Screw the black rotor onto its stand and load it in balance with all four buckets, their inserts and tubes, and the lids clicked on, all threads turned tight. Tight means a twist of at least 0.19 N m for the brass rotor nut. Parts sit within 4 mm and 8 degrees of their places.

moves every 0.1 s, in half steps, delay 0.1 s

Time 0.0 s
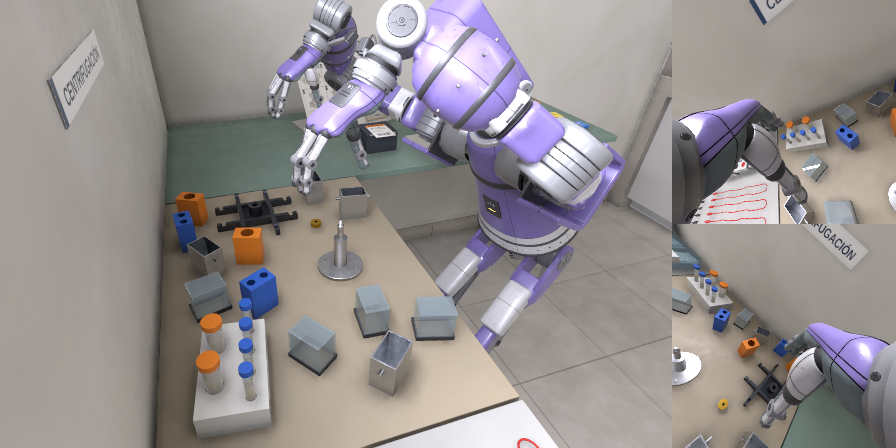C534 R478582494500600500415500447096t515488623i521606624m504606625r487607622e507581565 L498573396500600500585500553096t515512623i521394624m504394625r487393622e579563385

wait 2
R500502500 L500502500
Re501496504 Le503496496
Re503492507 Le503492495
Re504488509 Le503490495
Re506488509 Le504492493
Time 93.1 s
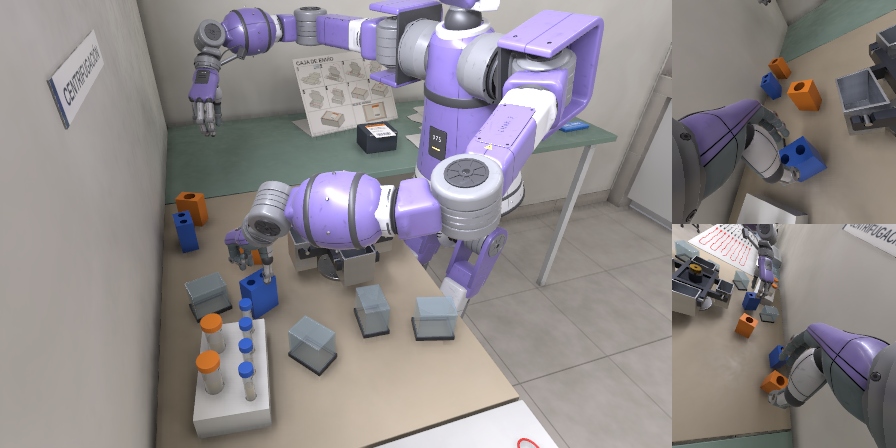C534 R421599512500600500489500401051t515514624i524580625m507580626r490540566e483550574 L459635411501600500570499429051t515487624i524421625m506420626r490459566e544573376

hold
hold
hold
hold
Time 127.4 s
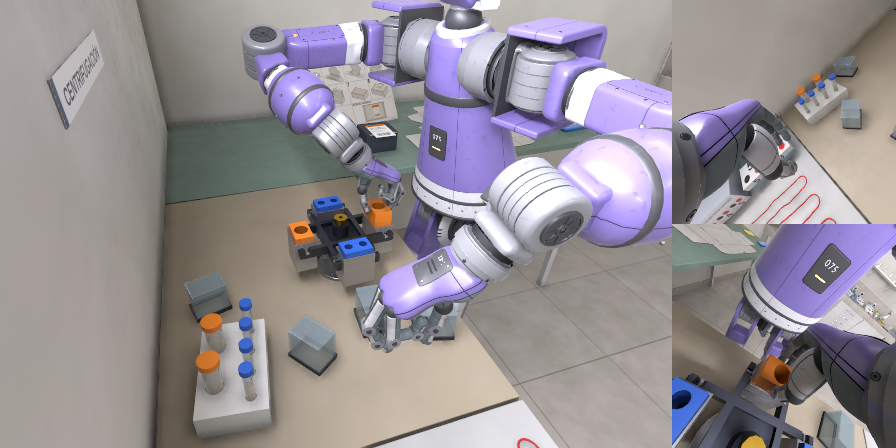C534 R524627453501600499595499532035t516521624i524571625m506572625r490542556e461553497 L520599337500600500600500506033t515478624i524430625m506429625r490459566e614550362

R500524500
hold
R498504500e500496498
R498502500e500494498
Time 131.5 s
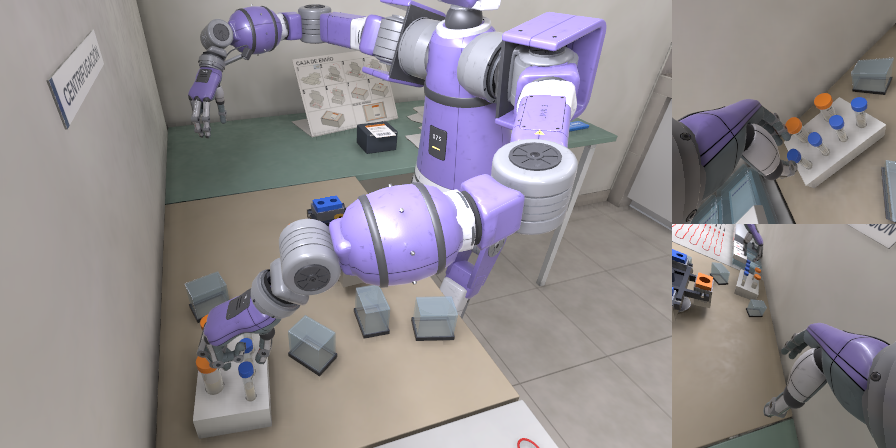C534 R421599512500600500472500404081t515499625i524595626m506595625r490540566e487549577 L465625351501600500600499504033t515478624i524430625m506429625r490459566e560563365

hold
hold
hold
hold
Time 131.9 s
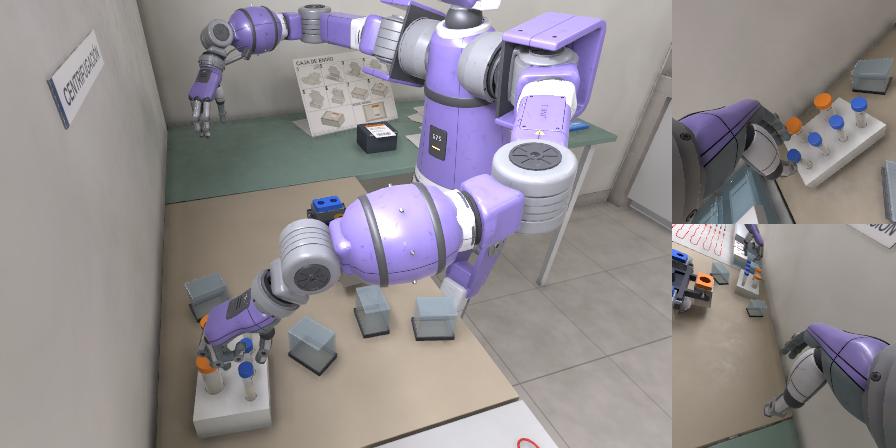C534 R421599512500600500472500404081t515499625i524595626m506595625r490540566e486549577 L465625351501600500600499504033t515478624i524430625m506429625r490459566e560563365

hold
L502504500500502502500
L502512500
L502520498
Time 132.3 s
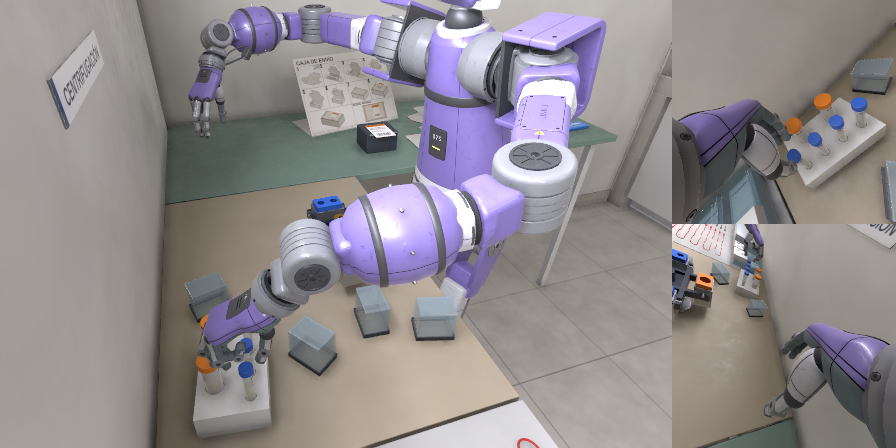C534 R421599512500600500472500404081t515499625i524595626m506595625r490540566e486549577 L465625351500600500600500503033t515478624i524430625m506429625r490459566e560563365

L502524498t500498500i500502500m500502500
L500522500t500496500i500504500m500505500
L500518500t500496500
L500510500t500496500i500504500m500505500
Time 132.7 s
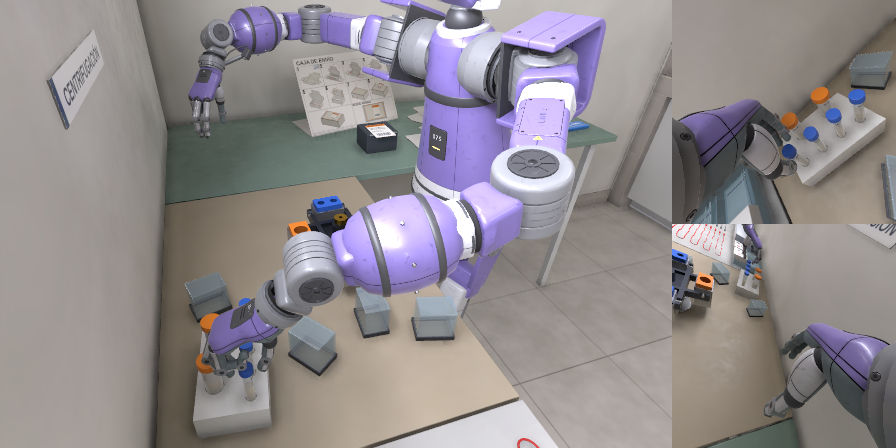C534 R421599512500600500472500404081t515499625i524595626m506595625r490540566e486549577 L465630350500600500600500503028t515475624i524432625m506432625r490459566e560566366

Lt500497500i500504500m500505500
Lt500497500i500504500m500505500
Lt500497500i500504500m500505500
Lt500497500i500504500m500505500
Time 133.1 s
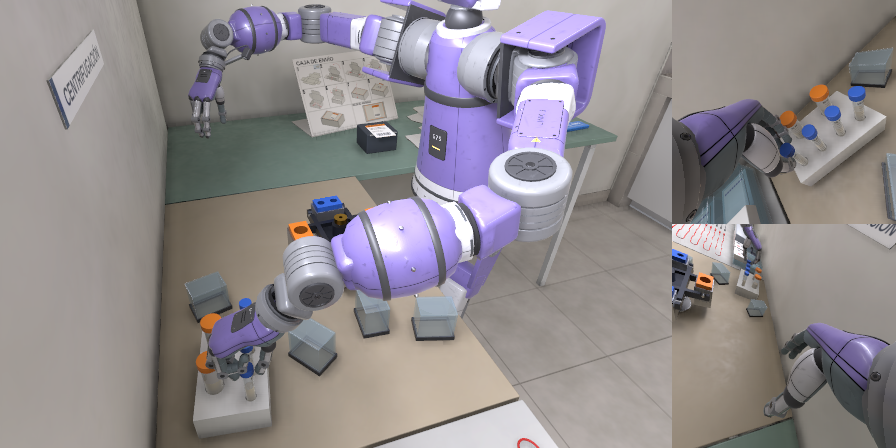C534 R421599512500600500472500404081t515499625i524595626m506595625r490540566e486549577 L465631350500600500600500503019t515471624i524437625m506438625r490459566e560566366

Lt500499500i500504500m500505500
Li499500500m500501500
L500498500t500492498i499502499m500502498r500500499
L500492500t501486496i499504498m500504497r500500497
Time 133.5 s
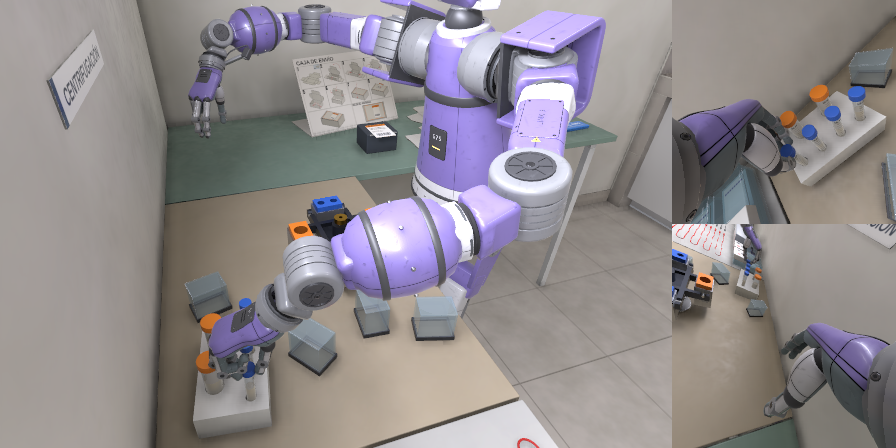C534 R421599512500600500472500404081t515499625i524595626m506595625r490540566e486549577 L465631350500600500600500503017t515472624i523439625m506441626r490459566e560566366

L500476500t501485496i499506498m500505497
L500452500i499507498m500506497r500500497
L500420500r500500497
L505398507500504500500e515448485
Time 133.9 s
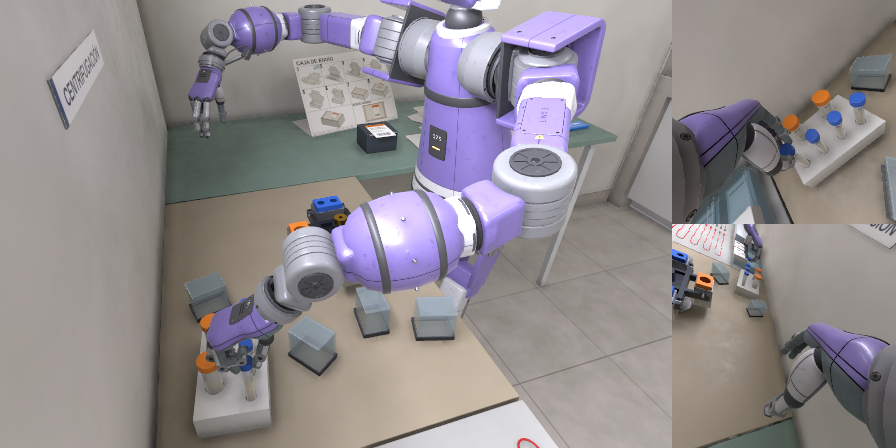C534 R421599512500600500472500404081t515499625i524595626m506595625r490540566e486549577 L465624351500600500600500503014t515469624i523439625m506440625r490459563e561562364

L515394524500512500500r500500497e526446483
L529406545500522500500
L545428567502534500500r500499497
L558454586502542498500
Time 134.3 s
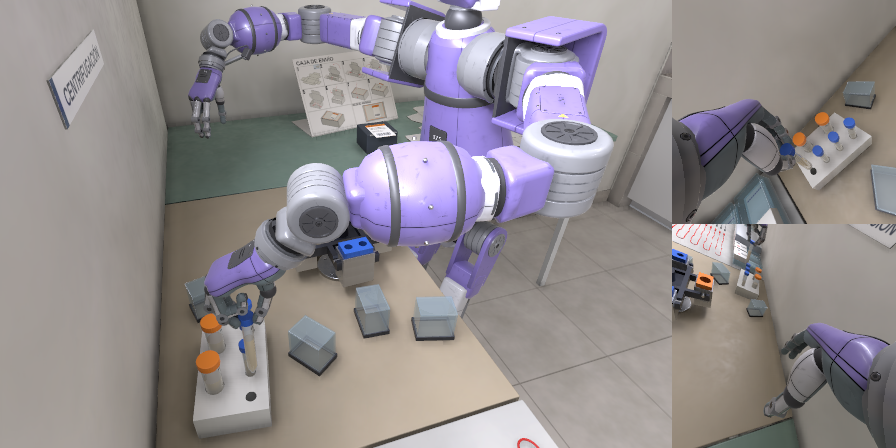C534 R421599512500600500472500404081t515499625i524595626m506595625r490540566e486549577 L469603357499600499600501492014t515469624i523439625m506440625r490459559e569553361

L564476597500548498500
L567488602500550498500m499506498r500499498e543496491
L568492604502552498500e539496492
L568490604502552500500e531500496
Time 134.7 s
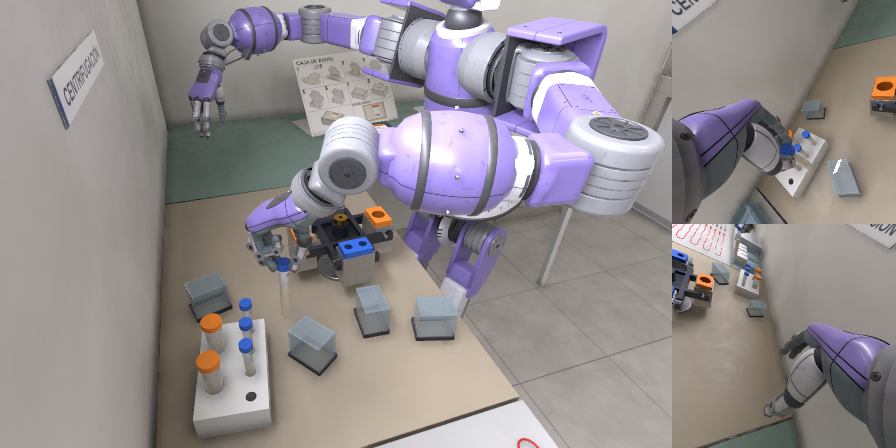C534 R421599512500600500472500404081t515499625i524595626m506595625r490540566e486550577 L483597378499600499591500458014t515469624i523439625m506441625r490458557e578552359

L568490604502552500500e523502497
L568488606502554498500e515500499
L570494606503554496500e504504499
R500498500 L567488608502554498500e498500500
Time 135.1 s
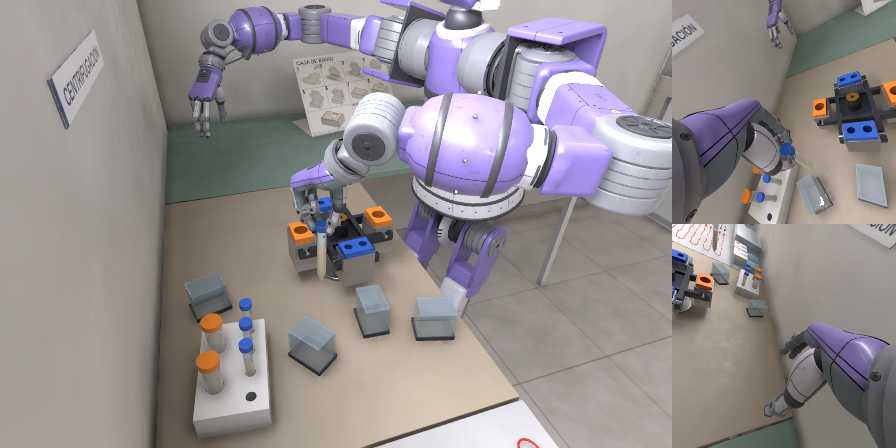C534 R422599512500600500472500404081t515499625i524595626m506595625r490540566e486549577 L497595399499600500569500428014t515469624i523439625m506441625r490458556e582551358

L568494604502550498500e489502502
L562496597502546498500e483502503
L548504575502538498500
L531512549502526498500
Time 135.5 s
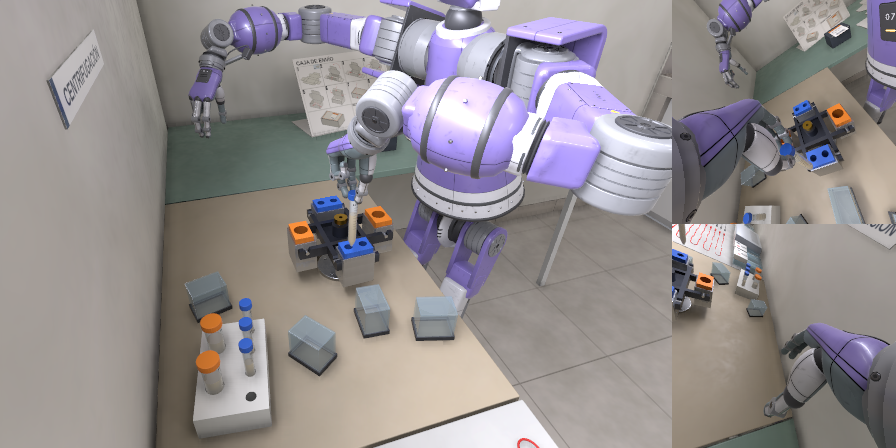C534 R422599512500600500472500404081t515499625i524595626m506595625r490540566e487549577 L510594420500600500541500409014t515469624i523439625m506441625r490458556e579552359

L515514524
L505510507500504500500
L502506502
hold
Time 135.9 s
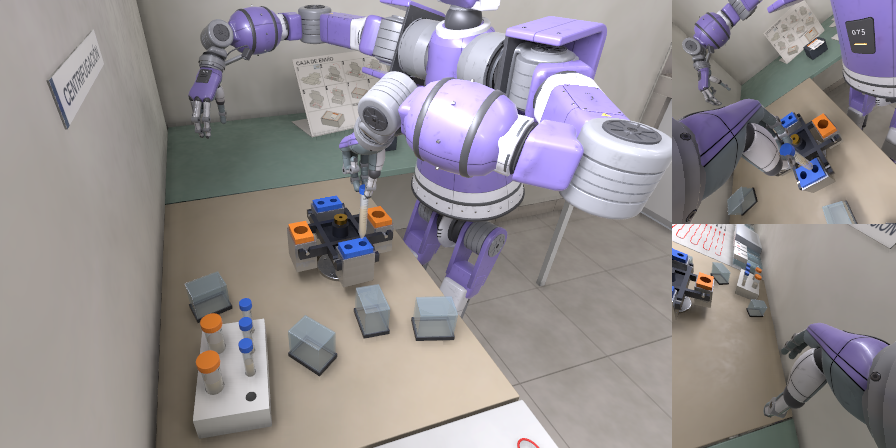C534 R422599512500600500472500404081t515499625i524595626m506595625r490540566e487549577 L513596425500600500533500405014t515469624i523439625m506441625r490458556e578553359

hold
hold
L500504500
L500510500500500498500
L500518500
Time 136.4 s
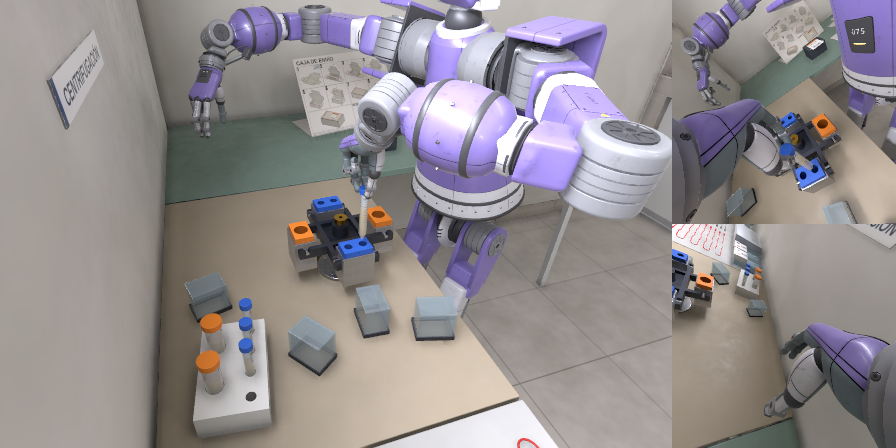C534 R422599512500600500472500404081t515499625i524595626m506595625r490540566e487549577 L513597425500600501533500405014t515469624i523439625m506441625r490458556e578554359

L498526500500500498500
L500534500
L500542500
L500552498
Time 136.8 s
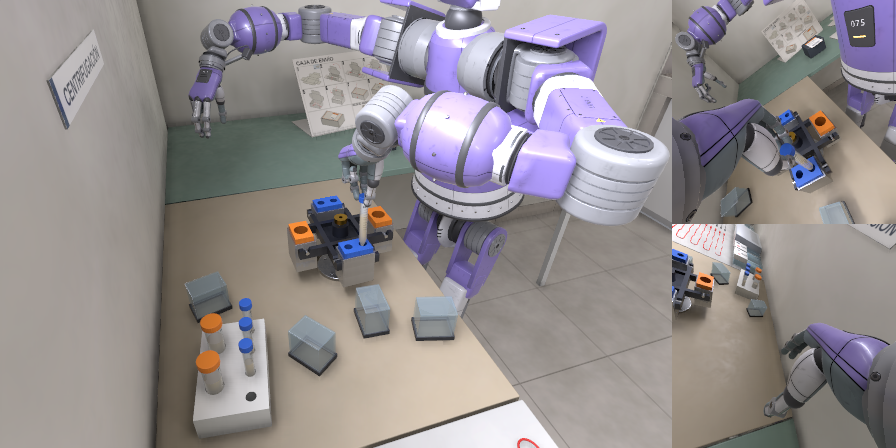C534 R422599512500600500472500404081t515499625i524595626m506595625r490540566e487549577 L513603425501600501533500405014t515469624i523439625m506441625r490458556e578557359

L500558500
L500558500e502520502
L500550500e500516502
L500536500e500512502
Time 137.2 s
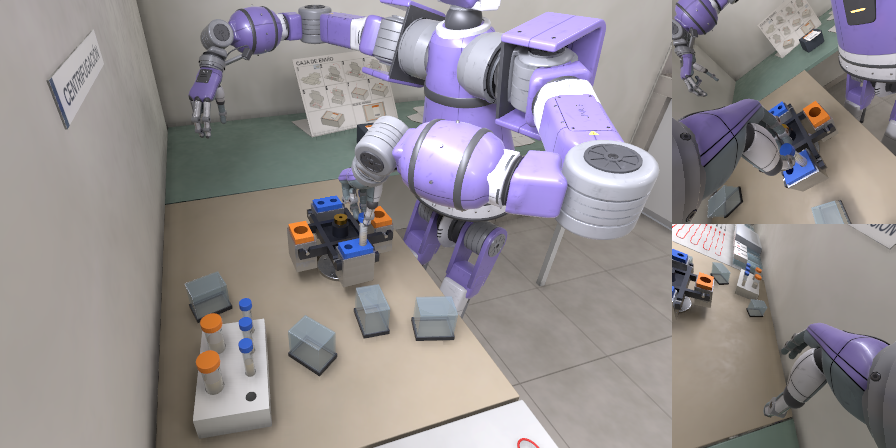C534 R422599512500600500472500404081t515499625i524595626m506595625r490540566e487549577 L513615425501600501533500405014t515469624i523439625m506441625r490458556e578562360

L500522500
Lt500488496r500499499
hold
hold
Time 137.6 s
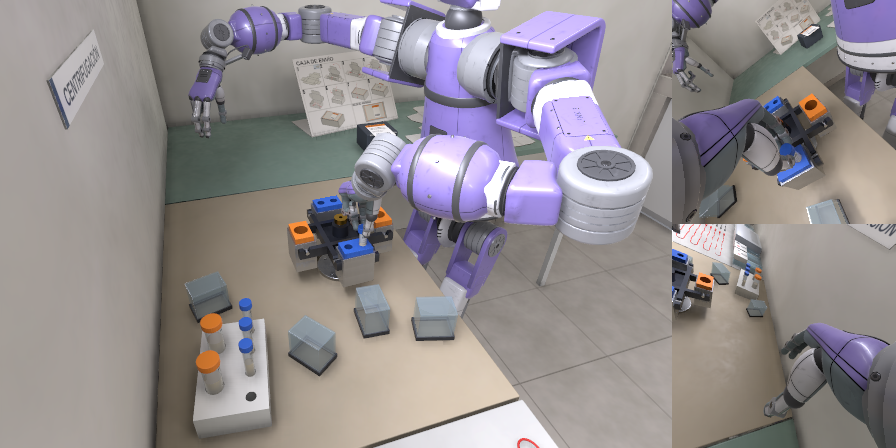C534 R422599512500600500472500404081t515499625i524595626m506595625r490540566e487549577 L513619425501600501533500405014t515469624i523439625m506441625r490457556e578563360

Lt500491498i499505499m500504499
L500498500t500497499i500502499m500501499
L500496500t500501500i500499500m500499500
L500494500t500501500i500498500m500499500
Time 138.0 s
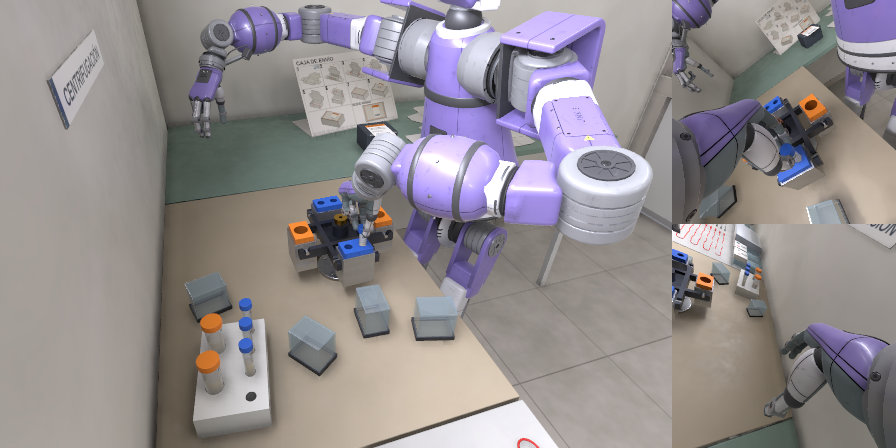C534 R422599512500600500472500404081t515499625i524595626m506595625r490540566e487549577 L513618425501600501533500405015t515470624i524439625m506440625r490457555e578563360

L498486498t500501500i500498500m500498500
L495476495500498500500t500502500i500497500m500498500
L484468480500490500500t500506500i500494500m500492500r500501502
L469468461500482500500t500506500i500493500m500491500r500502506
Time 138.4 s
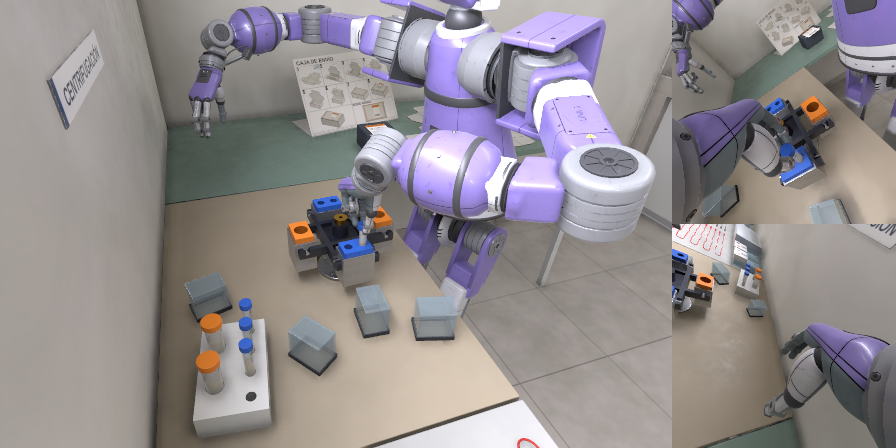C534 R422599512500600500472500404081t515499625i524595626m506595625r490540566e487549577 L512615424501600501534500406020t515472624i524435625m506438625r490457555e579561359

L453482441500474500500i500495500r500503507
L443500429500468500500r500502507
L440510424500464500500m501499500r500501505e498496500
L437512421500462502500
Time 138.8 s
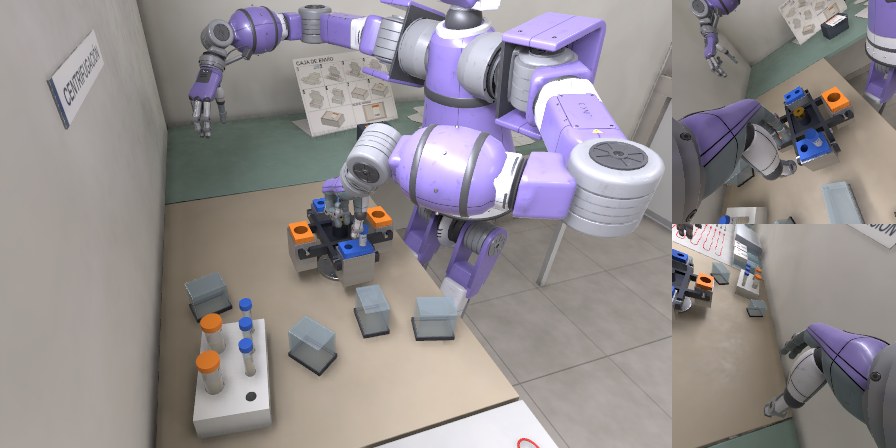C534 R422599512500600500472500404081t515499625i524595626m506595625r490540566e487549577 L502612411501600501552501415032t514477624i524429625m506429625r490460563e579560359

L437512421498464502500r500500502
L438512424498464502500
L438512424498464502500
L438512424500464502500e474500505
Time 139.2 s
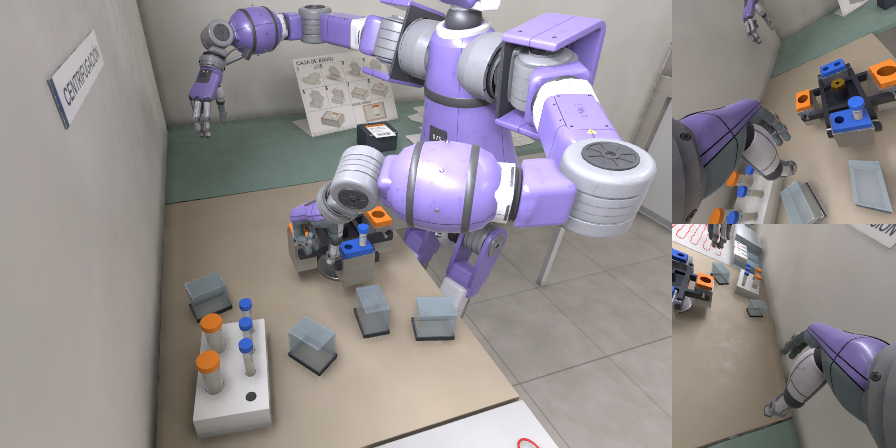C534 R422599512500600500472500404081t515499625i524595626m506595625r490540566e487549577 L489615394501600501573500432033t514477624i524429625m507429625r490460566e576561360

L438514424500464500500e468498506
L438512424498464500500
L436512423498464502500
L436510425498466502500
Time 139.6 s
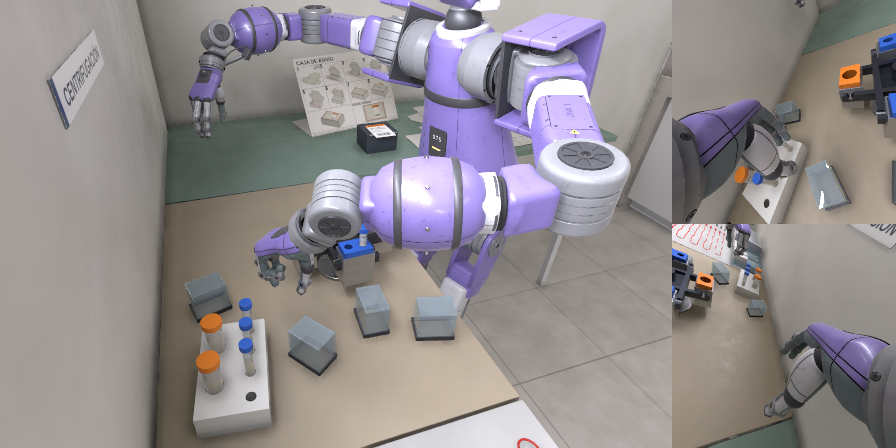C534 R422599512500600500472500404081t515499625i524595626m506595625r490540566e487550577 L476617378501600501588500453033t514477624i524429625m507429625r490460566e568561362

L441516429498466502500
L448518436498470502500
L464522456498480502500
L479526475498488502500
